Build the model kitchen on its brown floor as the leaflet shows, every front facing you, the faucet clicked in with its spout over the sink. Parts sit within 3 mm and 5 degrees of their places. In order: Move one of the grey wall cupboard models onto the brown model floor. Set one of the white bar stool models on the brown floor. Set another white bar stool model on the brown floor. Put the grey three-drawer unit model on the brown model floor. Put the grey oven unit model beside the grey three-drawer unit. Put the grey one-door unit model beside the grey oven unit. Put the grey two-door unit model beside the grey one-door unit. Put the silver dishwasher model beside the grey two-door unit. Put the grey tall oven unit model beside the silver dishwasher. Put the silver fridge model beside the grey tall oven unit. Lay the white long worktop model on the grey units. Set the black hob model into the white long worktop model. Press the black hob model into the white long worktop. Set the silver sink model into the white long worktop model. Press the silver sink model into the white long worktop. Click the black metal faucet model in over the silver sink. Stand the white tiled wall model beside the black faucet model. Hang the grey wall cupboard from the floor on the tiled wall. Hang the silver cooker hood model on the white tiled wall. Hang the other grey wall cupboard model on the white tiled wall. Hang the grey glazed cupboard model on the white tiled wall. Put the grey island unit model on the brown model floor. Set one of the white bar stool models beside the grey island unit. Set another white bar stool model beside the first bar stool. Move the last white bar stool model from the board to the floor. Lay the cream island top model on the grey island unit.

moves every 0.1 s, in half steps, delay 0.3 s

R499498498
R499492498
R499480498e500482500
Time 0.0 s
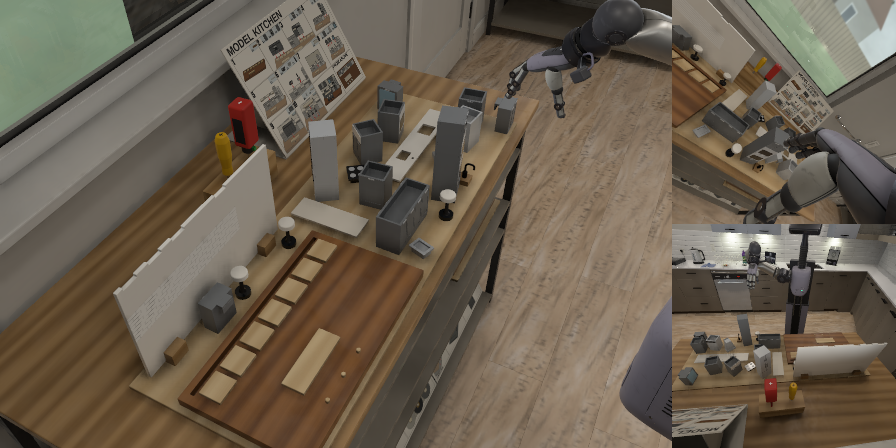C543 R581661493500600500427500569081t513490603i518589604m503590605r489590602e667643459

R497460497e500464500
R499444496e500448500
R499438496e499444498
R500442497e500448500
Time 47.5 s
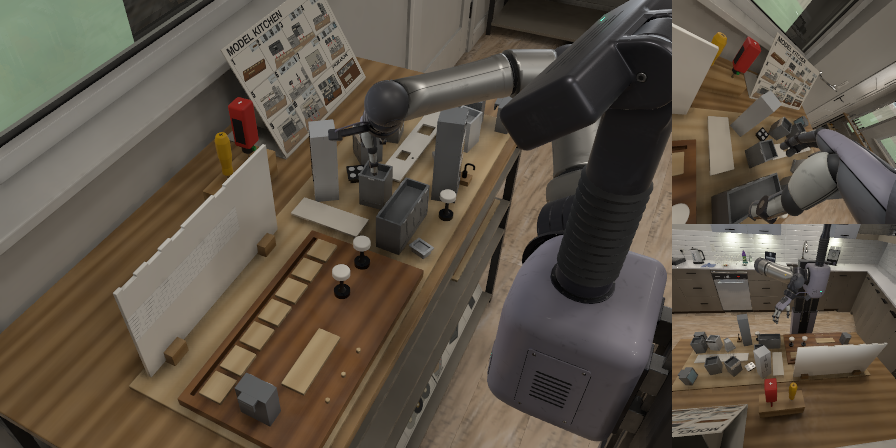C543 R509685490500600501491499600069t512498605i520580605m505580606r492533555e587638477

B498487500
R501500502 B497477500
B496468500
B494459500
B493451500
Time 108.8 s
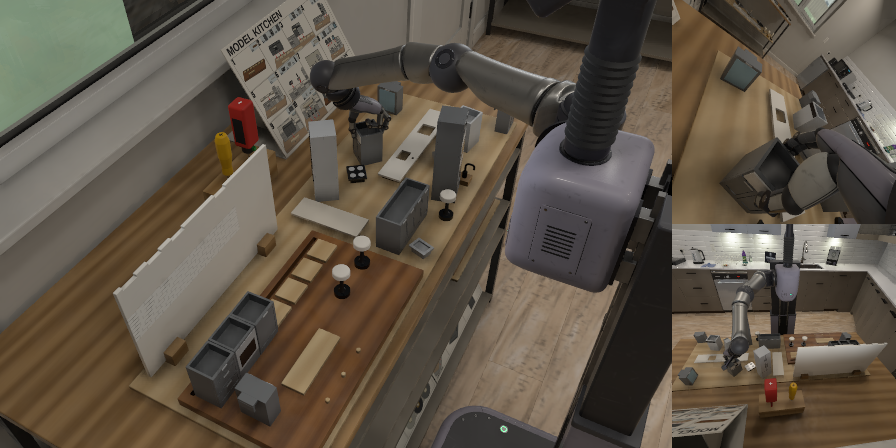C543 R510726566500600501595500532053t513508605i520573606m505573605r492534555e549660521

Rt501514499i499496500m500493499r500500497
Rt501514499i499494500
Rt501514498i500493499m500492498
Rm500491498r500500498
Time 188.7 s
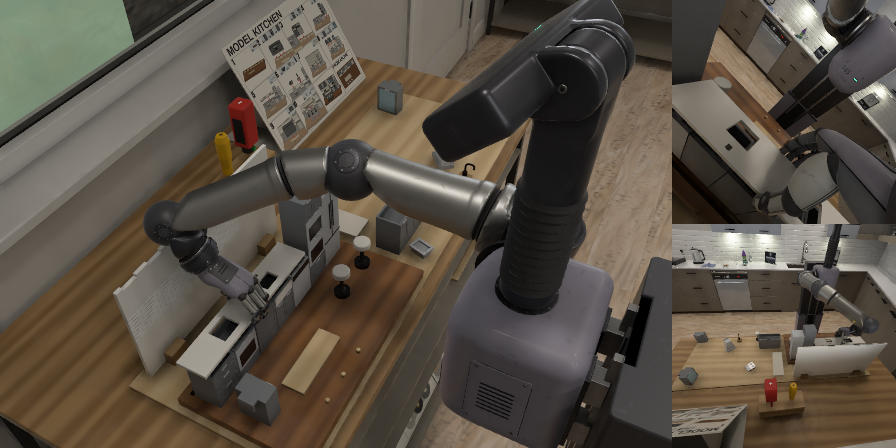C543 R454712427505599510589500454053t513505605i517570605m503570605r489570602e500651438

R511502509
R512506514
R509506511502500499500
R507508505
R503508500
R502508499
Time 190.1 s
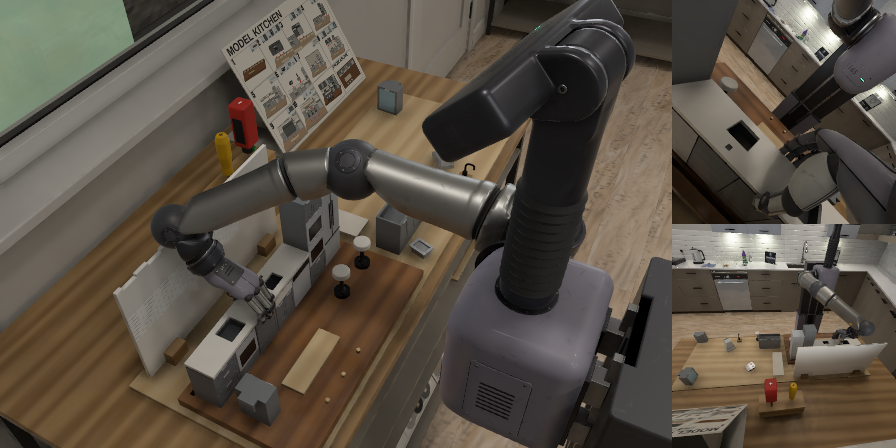C543 R456716429505599510589500454053t513505605i517570605m503570605r489570602e501652440

R500502497
R500502500
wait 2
R500500497
hold
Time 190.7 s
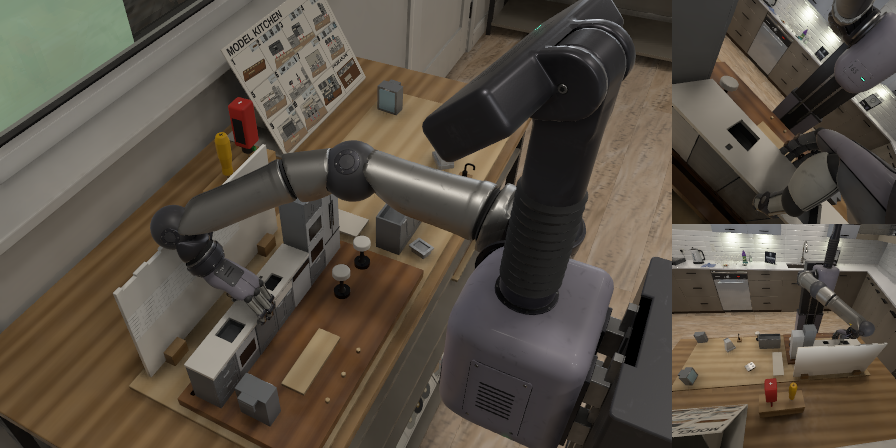C543 R456717429505599510589500454053t513505605i517570605m503570605r489570602e501653439

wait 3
R502498499
hold
hold
Rt500518498i500490499m501495499r500497500
Rt500506500i500497500m500498500r500499500
Rt500499500i500501500m500501500r500501500
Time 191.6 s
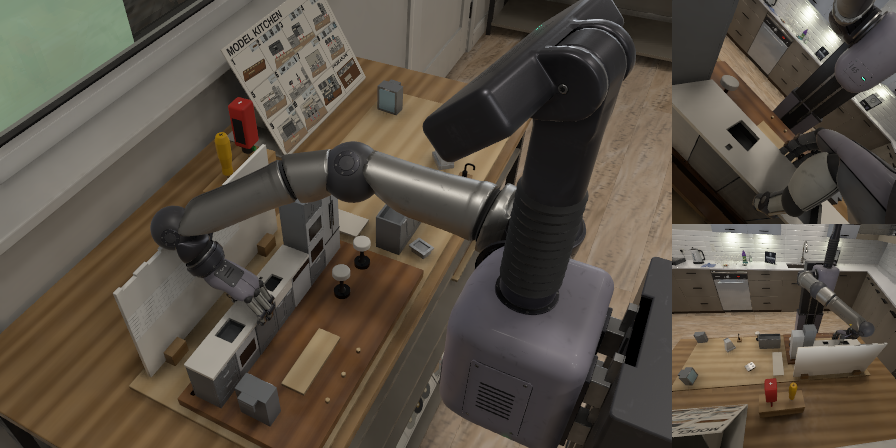C543 R456717429505599510589500454054t513504604i517571605m504571605r489571602e501653439

Rt500498500i500502500m500502500r500502500
Rt500497500i500503500m500503500r500504500
Rt500496500i500504500m500504500r500505500
Rt500495500i500507500m500507500r500508500
Rt500498500
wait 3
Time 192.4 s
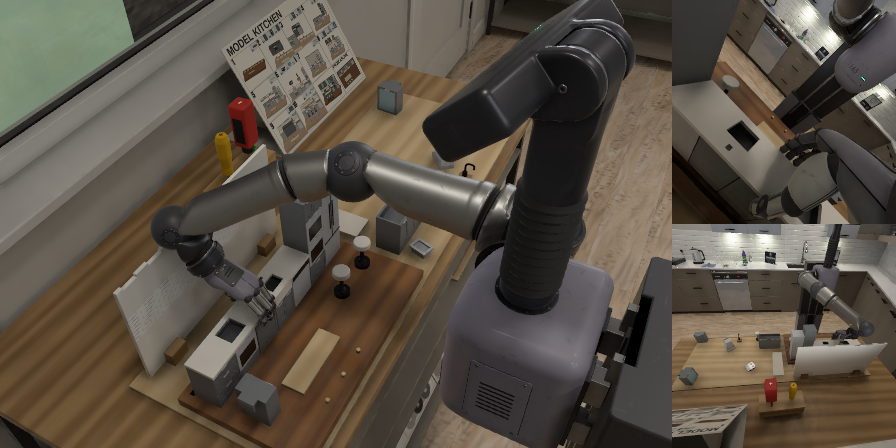C543 R456717429505599510589500454064t513499604i517576605m504576605r489576602e501653439

hold
R500486497
R500474497
R500464497
R502464499
hold
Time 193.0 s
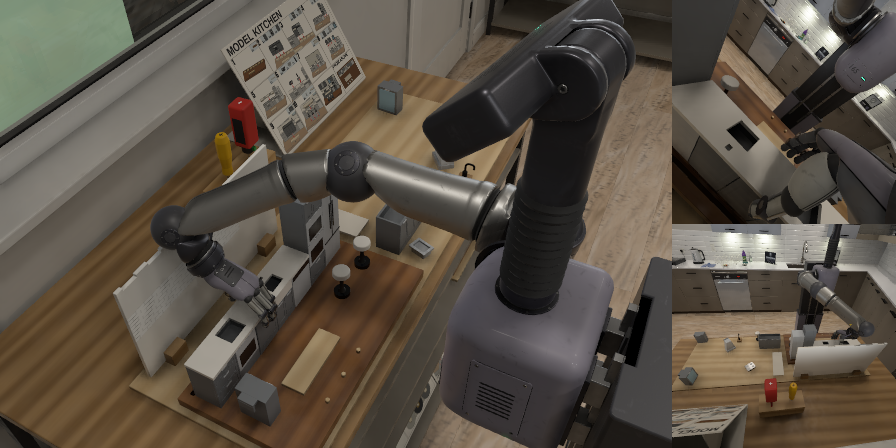C543 R456717429505599510589500454068t513499604i517579605m504579605r489580602e501653439

R502488499
R502496499
hold
hold
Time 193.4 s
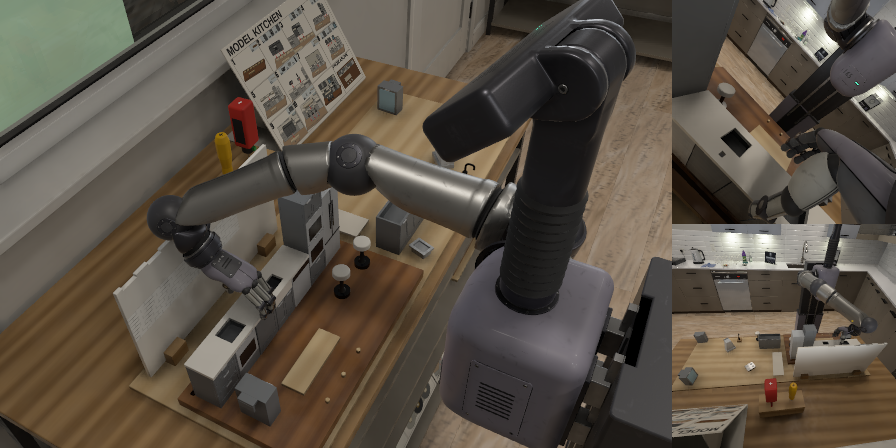C543 R455711429505599510589500454068t513499604i517579605m504579605r489580602e501650440

hold
Rt500499500i500502500m500501500r500499500
Rt500496500i501505500m500503500r500485498
Rt500493499i502505500m501507500r501462483
Rt500492499i502507499m502509500r502456463
Rr502471458
Rm501504500r502489473
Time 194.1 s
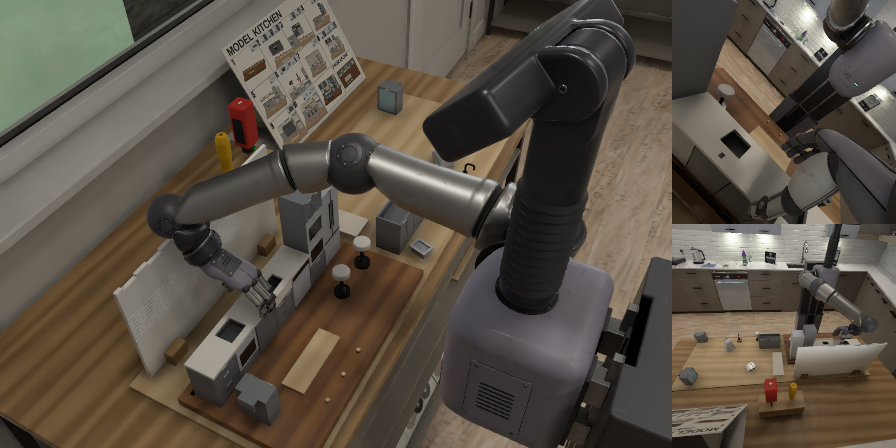C543 R456711429505599510589500454071t513497604i518582605m503580605r489577602e502650440

hold
Rr500500495
R502496499t500504501i500496501m500496500r500501496
R502482506500506500500t500511501i500489501m500489500
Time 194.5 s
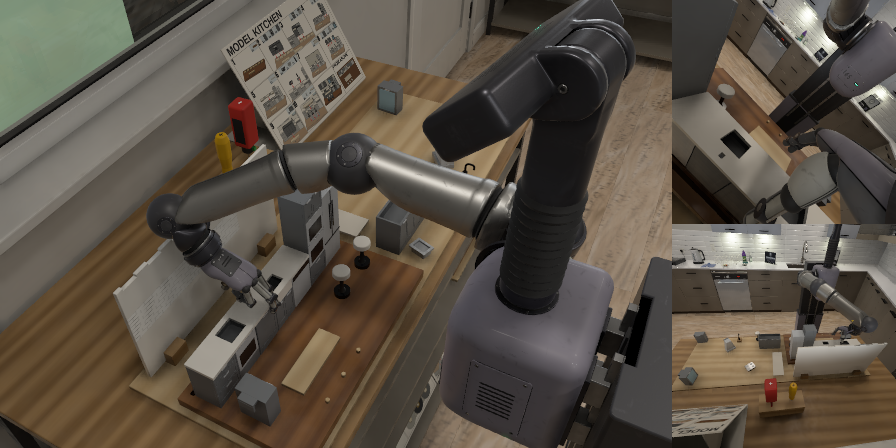C543 R456711429505599510589500454081t513490603i520589604m505589605r492533560e502650440

R504468515500516500500t500510503i500495502m500494501r500500498
R509456535498534501500t500504500i500498500m500498500r500500499
R513450552498550501500t500502500i500500499m500499500e536484551
R514446569498564501500t500514500i500492500m500492499r500500499
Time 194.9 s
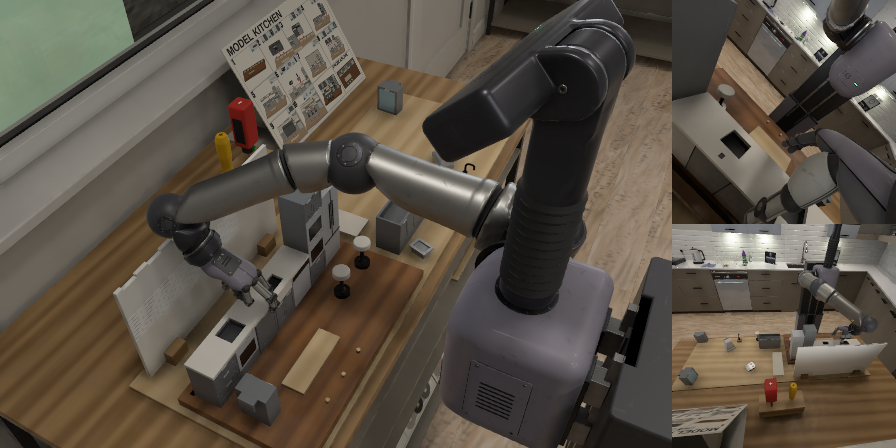C543 R456710430505599510589500454078t513494604i519584606m505585605r492534556e502649440

R518446577498570501500t500500499i500503499m500498500r500500501
R518446579498574501500t500499499i501499499m500498500r500500501
R519446578500574503500
R519446578501574502500i500497499
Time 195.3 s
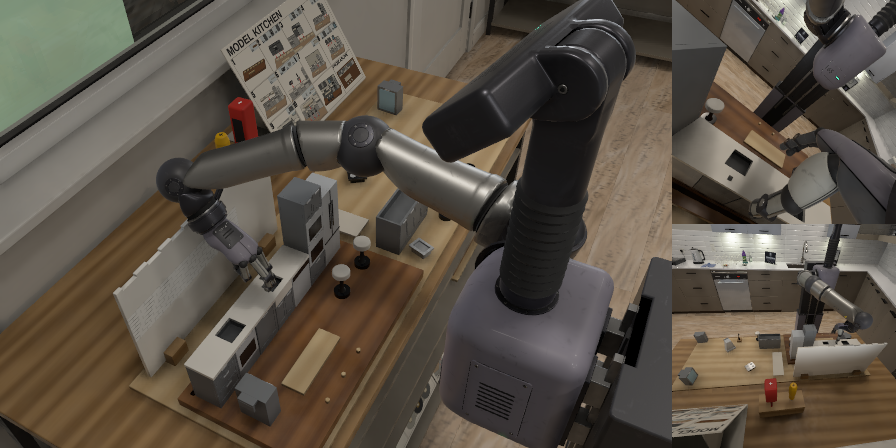C543 R457701439507599507570500428060t513505605i519578606m505578605r492534555e509645450

R521446577501574502500t500499500
R521448577498574501500
R521450574498572501500
R522452576500572503500
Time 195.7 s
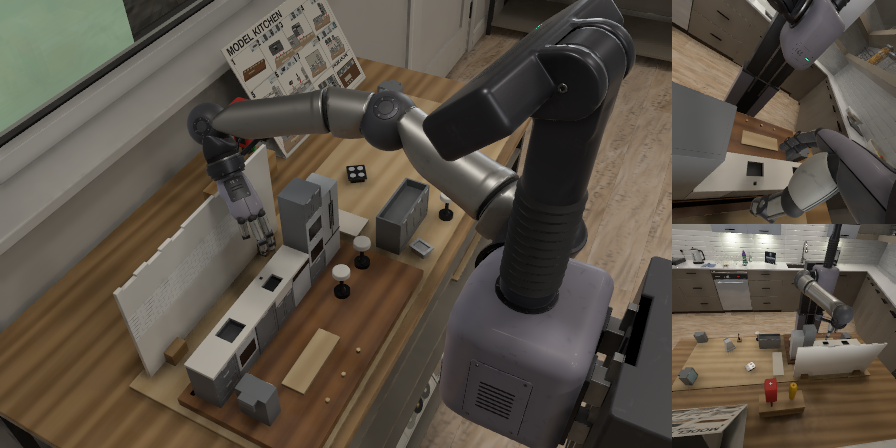C543 R460693452508600504537500407064t513501604i520578605m505578605r492534556e517642457

R524454574501574502500
R525464573501574502500
R525476573501574502500
R525492573501574502500e574500529
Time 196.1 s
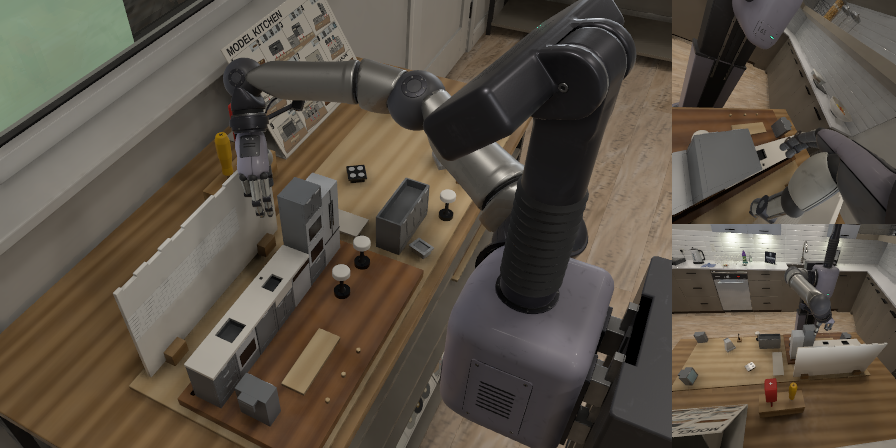C543 R464684466508600499493500400065t513500604i520578605m505578605r492534556e528638464

R528504573501574502500
R530520572503574503500
R531534571503572503500
R533546569501572502500
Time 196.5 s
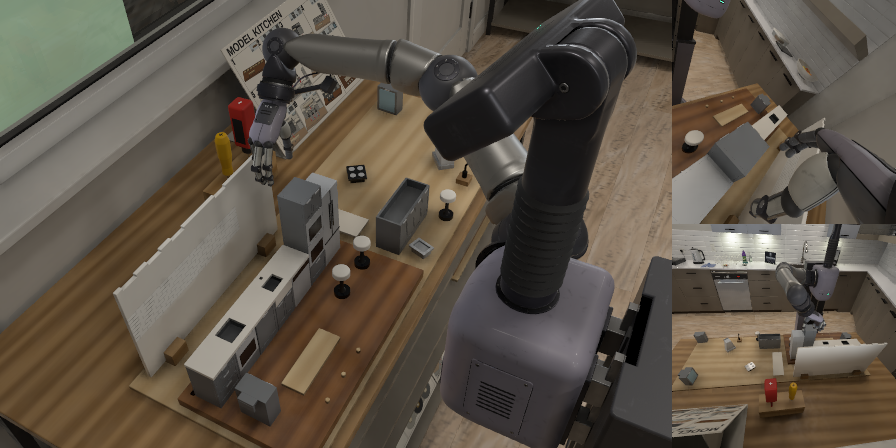C543 R468680479507600497450500413065t513500604i520578605m505578605r492534556e540636469

R533550569501572502500
R534552571503574500500
R534554568503574500500
R536552567503574500500
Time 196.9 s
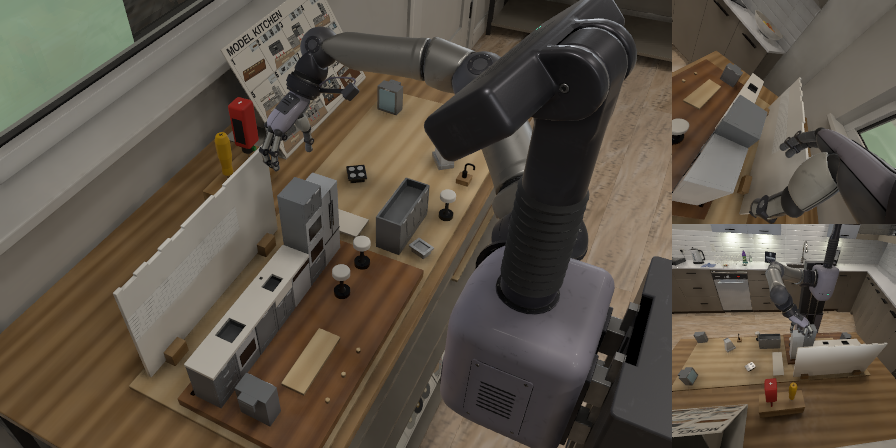C543 R473685492504600495418500443065t513500604i520578605m505578605r492534556e553638473

R537554565503574500500
R539552567503574500500e543512501
R540554566503574500500e531506500
R540554566503574500500e517498499
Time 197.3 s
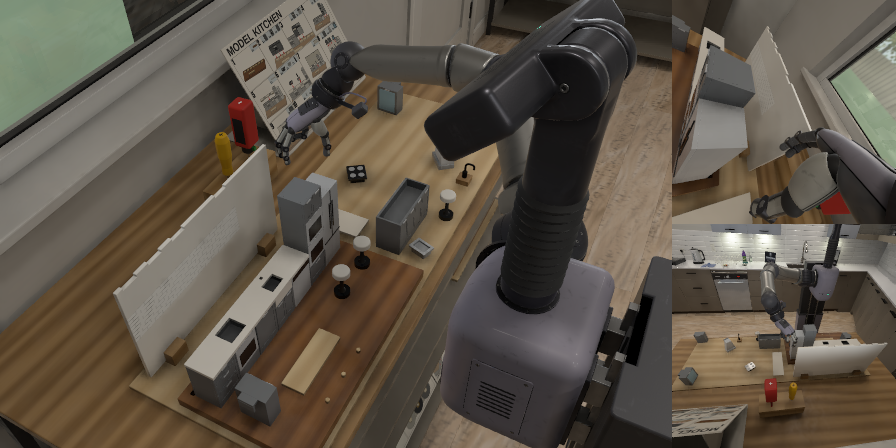C543 R480696506501600495400501490065t513500604i520578605m505578605r492534556e566640475

R540554566504574499500
R542552564504574499500
R543552566503574497500
R544554565502574499500
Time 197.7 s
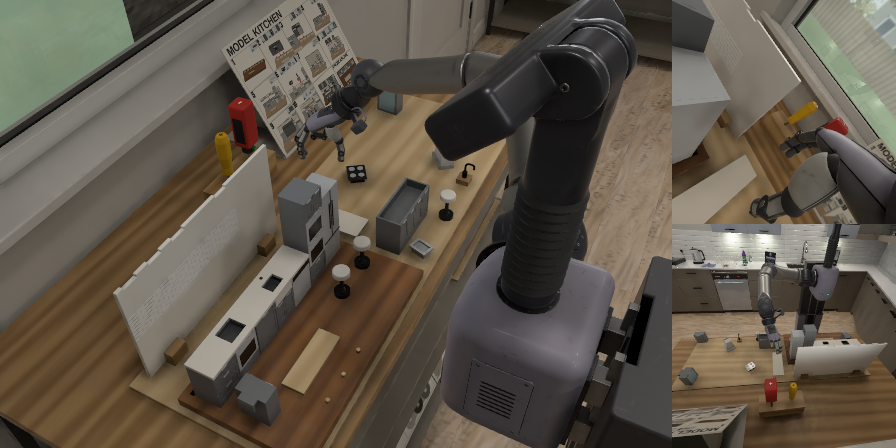C543 R486704517499600496404501529065t513500604i520578605m505578605r492534556e569641475

R546554566502574499500
R547554565503574497500
R546552566503574497500
R542548562503572497500
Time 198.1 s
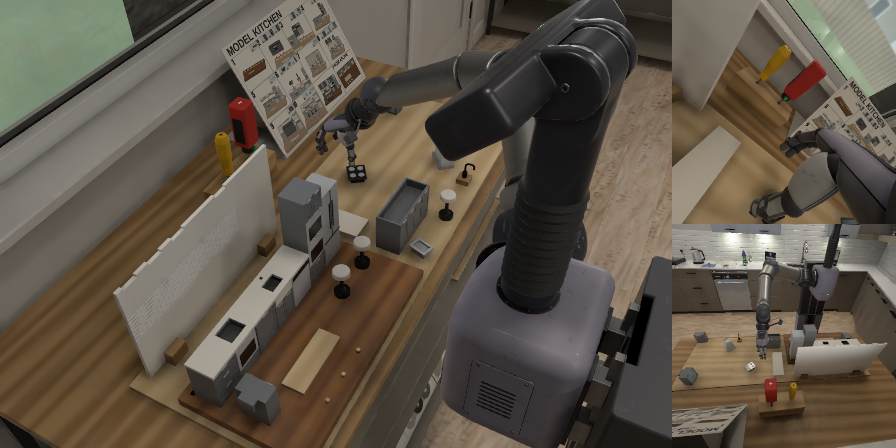C543 R493714528499600498426501568065t513500604i520578605m505578605r492534556e564636473

R539546556503566497500e428540496
R532536547502554499500e450546500
R526528533502540499500e471542503
R514514517502524499500e482524500
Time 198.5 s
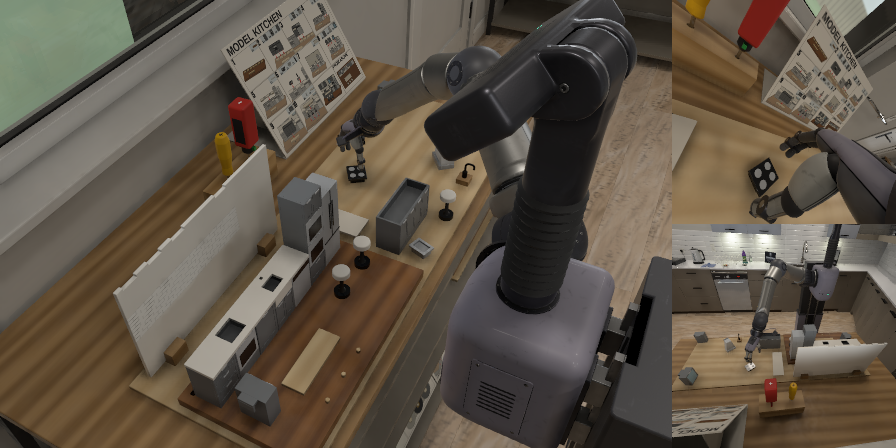C543 R502724540499600499462501593065t513500604i520578605m505578605r492534556e547635471

R507506505e490512501
hold
hold
hold
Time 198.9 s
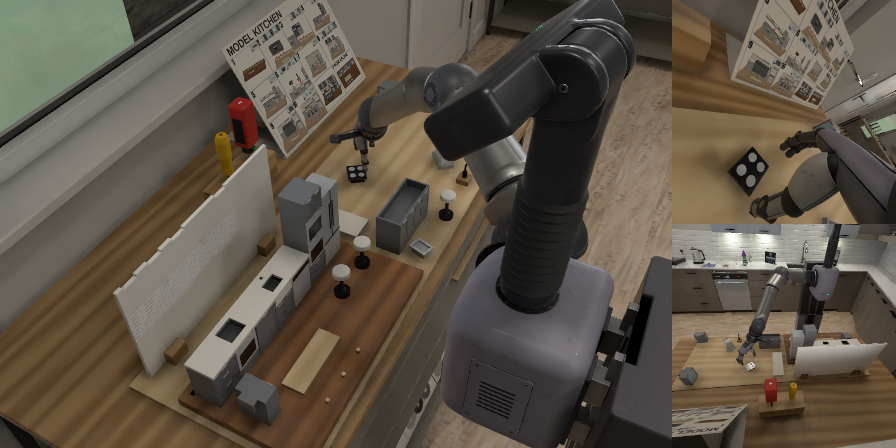C543 R506729547499600499489501599065t513500604i520578605m505578605r492534556e541641471

R492506499
R486516499
R482524500
R483528499
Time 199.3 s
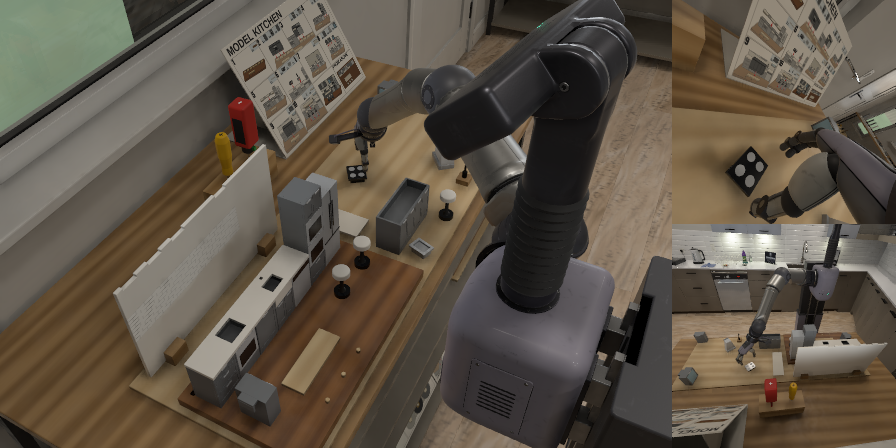C543 R506730547500600500490500599065t513500604i520578605m505578605r492534556e540642471

R486530499
R492532496
R496532498
R500530497
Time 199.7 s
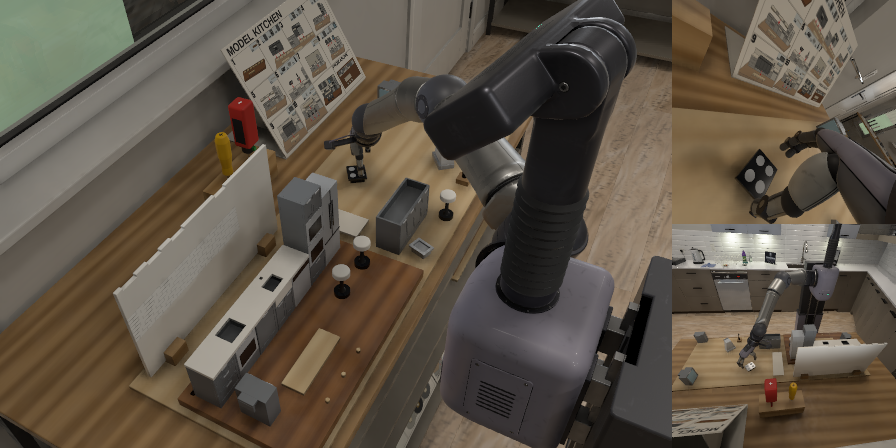C543 R503734548500600500490500599065t513500604i520578605m505578605r492534556e538646472

R502518499
R503508497
hold
Rt500505500i500495500m500496500
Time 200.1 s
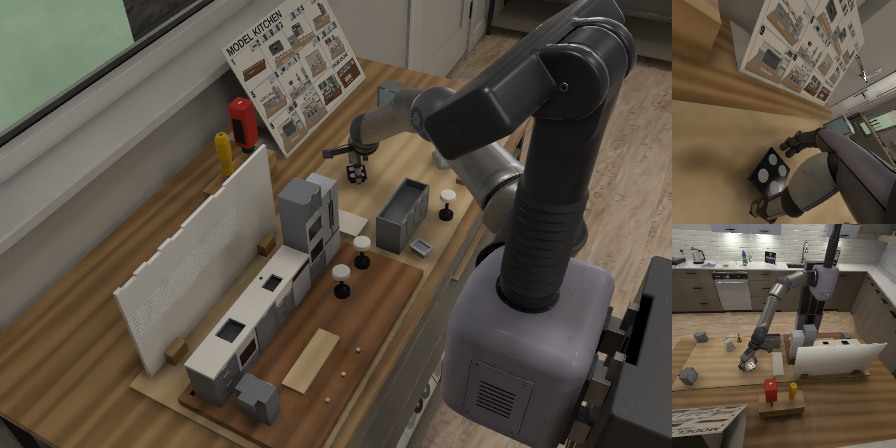C543 R502740548500600500490500599065t513500604i520578605m505578605r492534556e536652472

R500498497t500506500i500494500m500495500
Rt500506500i500494500m500495500
Rt500505500i500494500m500495500
Rt500505500i500494500m500495500
Rt500505500i500495500m500495500
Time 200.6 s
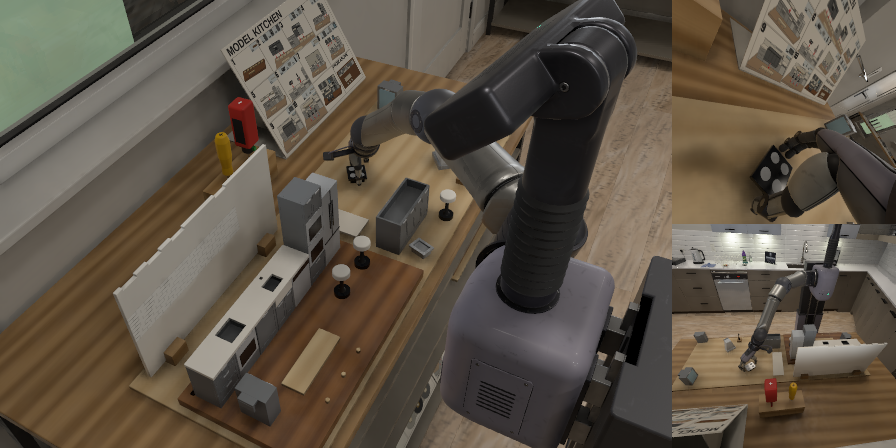C543 R503741548500600500490500599058t513504604i520574605m505575605r492534556e536653472

Rt499500500i500498500m500495500
Ri500501500m500495500
Rt500504500i500499500m500499500
Rt501511500i500496500m500498499r500500498
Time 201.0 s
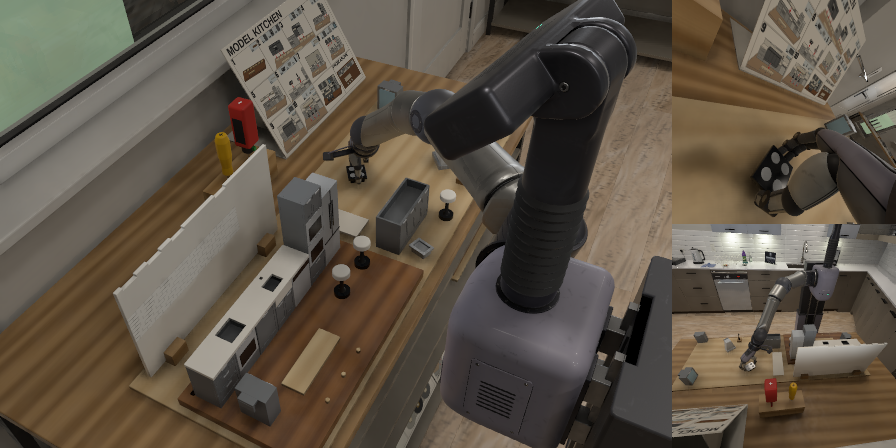C543 R503741548500600500490500599048t513508604i520568605m505569605r492534556e536653472

Rt501517499i500493500m500495499
Rt501516498i499493499m500493498r500500497
Ri499491499m500492498
Rr500500498
Rr500500498
Rt501515498r500500498
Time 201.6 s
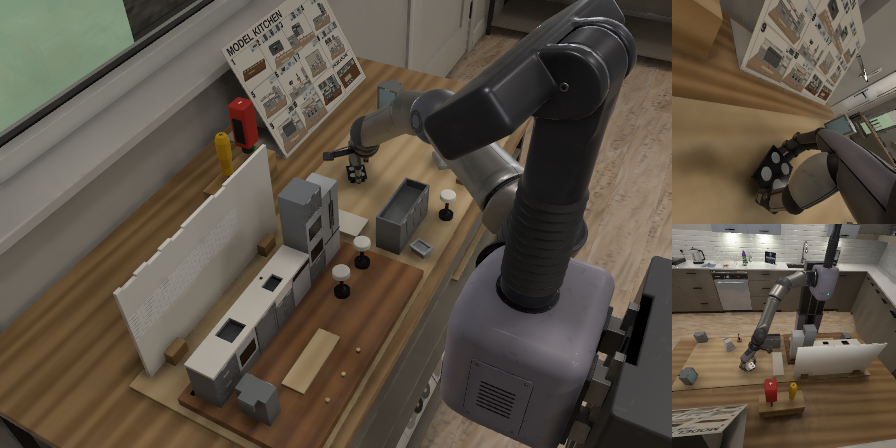C543 R503741548500600500490500599045t513510605i520568605m505568605r492534553e536653472

hold
Rr500500498
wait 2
R499478496r500501498
R494454492500498500500
R478424477500486500500
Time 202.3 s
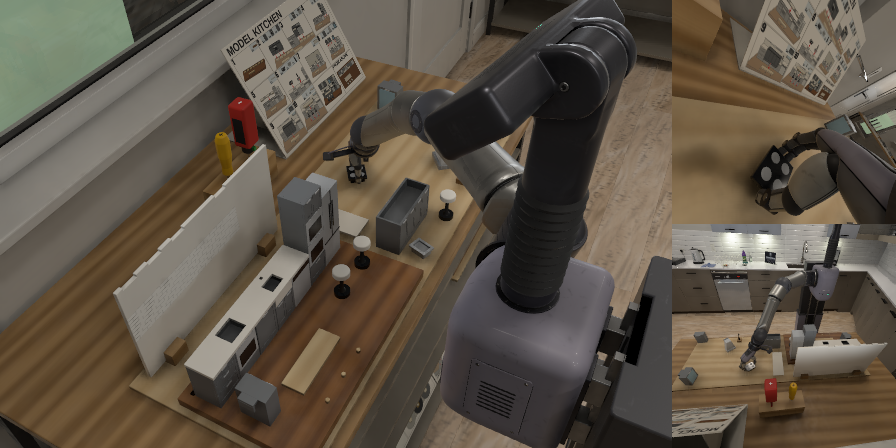C543 R503741548500600500490500599045t513510604i520568605m505568605r492534549e536653472

R459406458500474500500
R442392441500462500500m500493499r500501499
R433386431500456500500
R429384426500452500500e545418482
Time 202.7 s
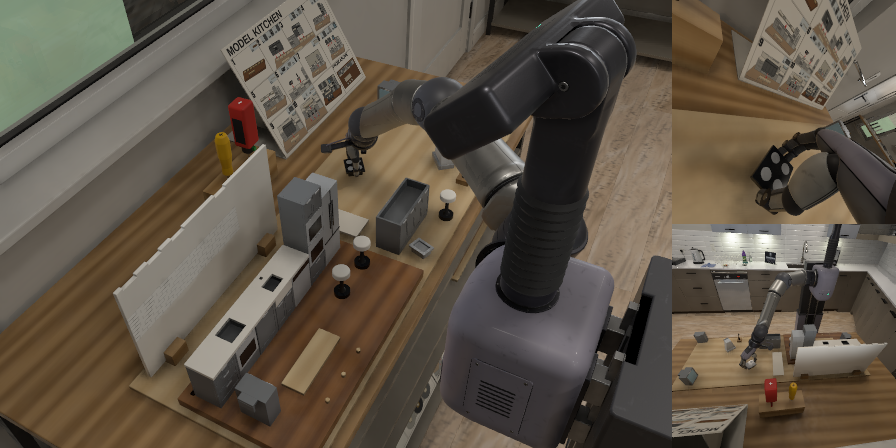C543 R501733546500600500486500599045t513510604i520567605m505568605r492535548e537647471

R428382425500452500500
R428382425498450501500
R430382423498450501500
R433382421498450501500
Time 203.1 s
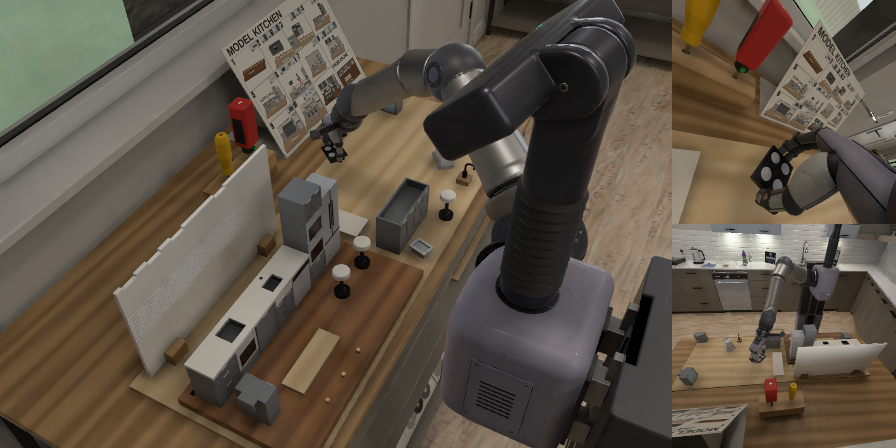C543 R489713535500600500461500592045t513510604i520567605m505568605r492536547e541630467

R434384419500450500500
R433390412500448500500
R431404406499444498500e518498500
R429434395497436500500
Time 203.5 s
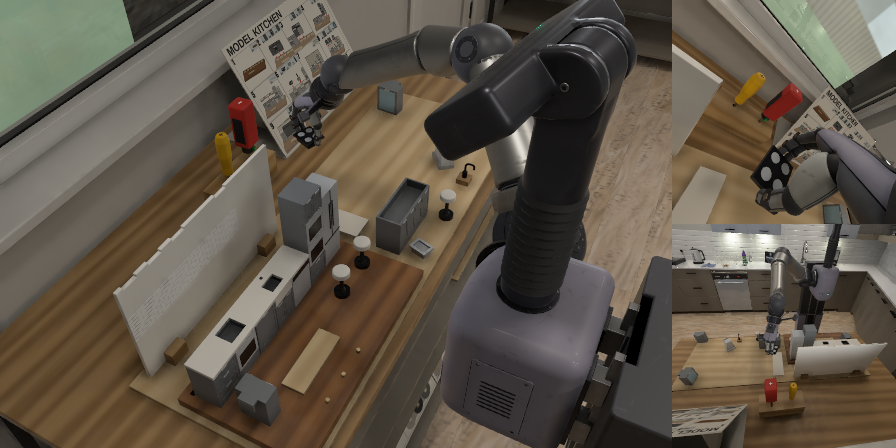C543 R477693522500600500435500576045t513510604i520567605m505568605r492536547e549622465

R430464386498432501500
R435488377498428501500
R440496370500428500500
R447498367500428500500
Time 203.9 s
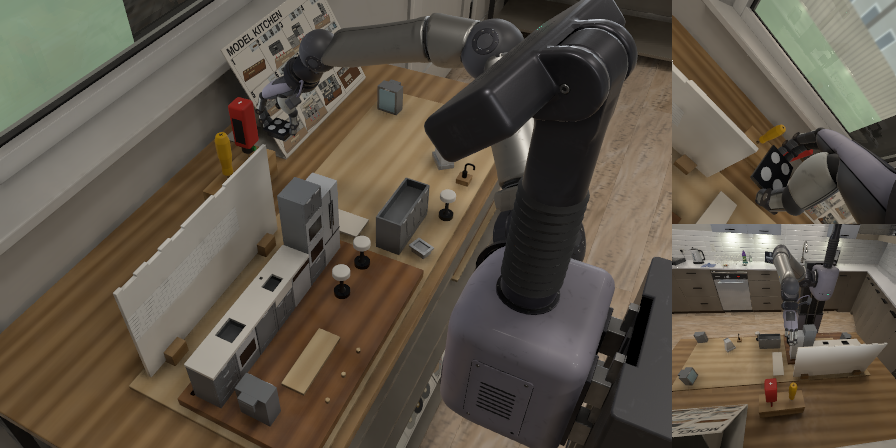C543 R465678505500600500413501549045t513510604i520567605m505568605r492536547e553620465

R454500363498428501500
R462502359498426501500
R469508358497426500500e470524505
R476530360499430498500e463530505
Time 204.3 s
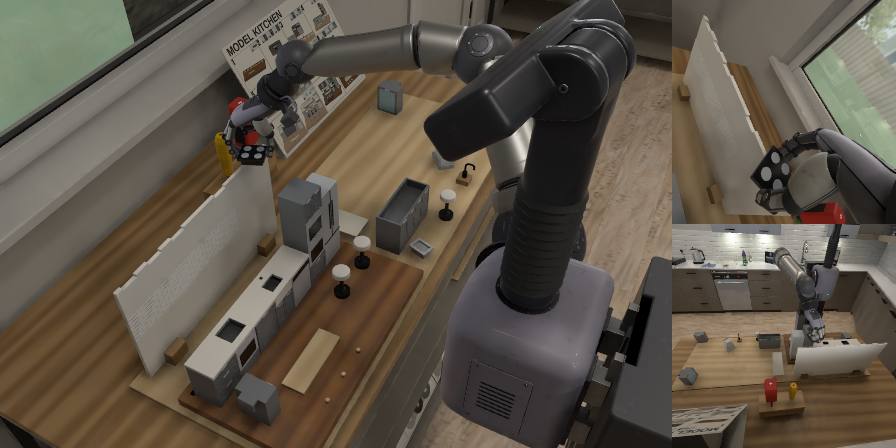C543 R454678483501600500400501508045t513510604i520567605m505568605r492536547e550622465

R483552362499432498500
R488572366500436500500
R492578367498436501500
R496580369498438501500
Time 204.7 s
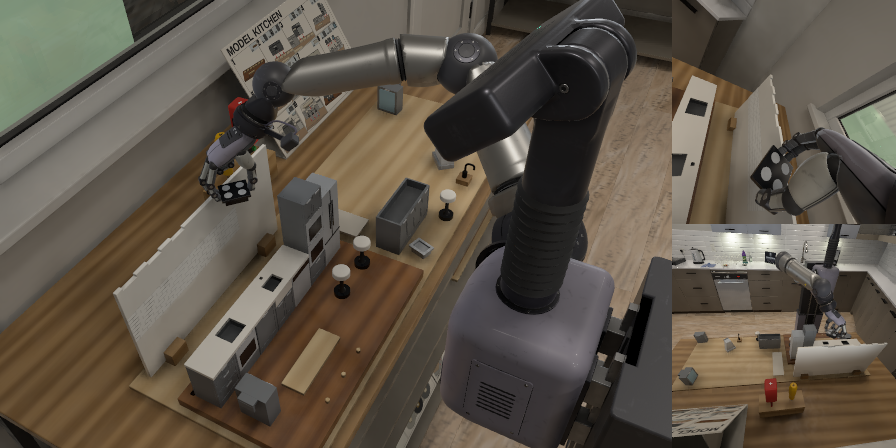C543 R449681459501600500406501465045t513510604i520567605m505568605r492536547e544626466

R499580369498438501500
R502576375500442500500
R502572385500448500500
R503562414500462500500
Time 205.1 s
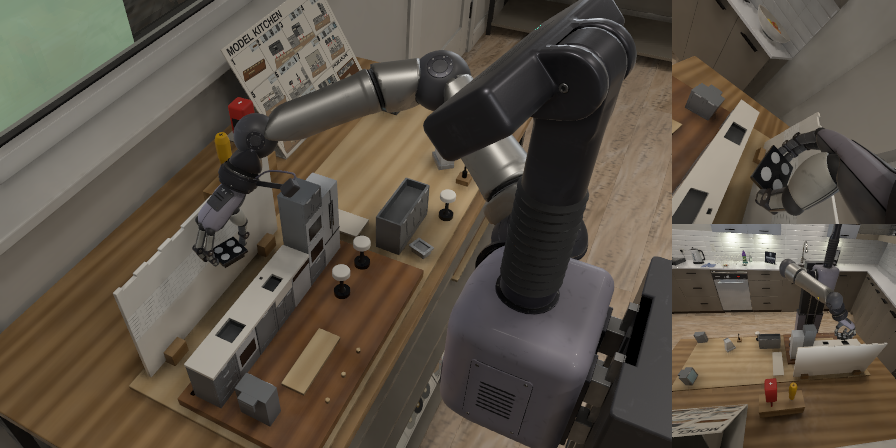C543 R448694436501600500427501432045t513510604i520567605m505568605r492536547e535632466

R503552445500476500500
R502532475
hold
hold
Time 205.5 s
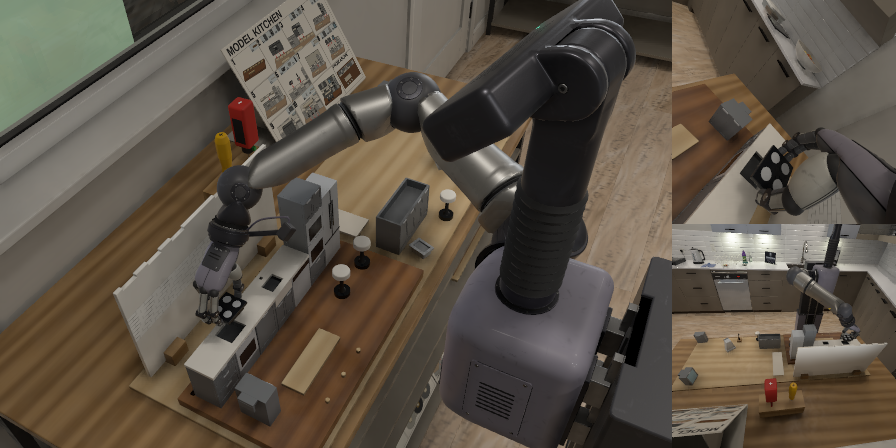C543 R448707418501600501449501414045t513510604i520567605m505568605r492536547e524639462

R500498497
hold
hold
hold
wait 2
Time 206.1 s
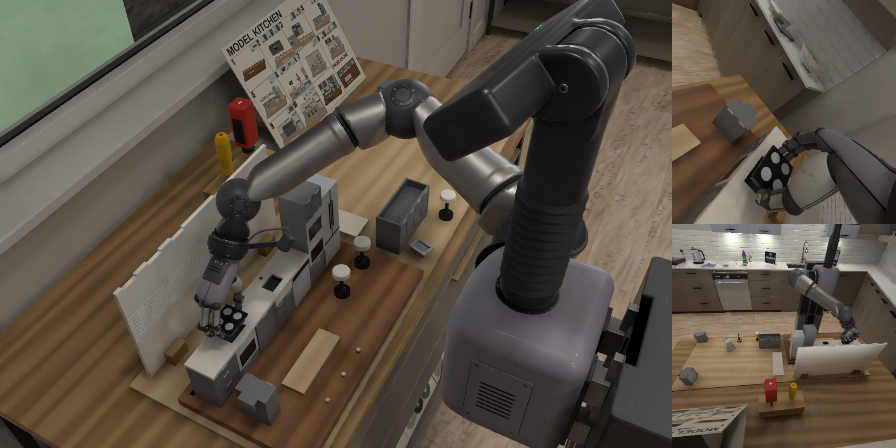C543 R448710416501600501452501412045t513510604i520567605m505568605r492536547e522641461

hold
R502504499499500498500
R502508499497498500500
R502512499
R502512499
R502512499
R502510499
R500510497
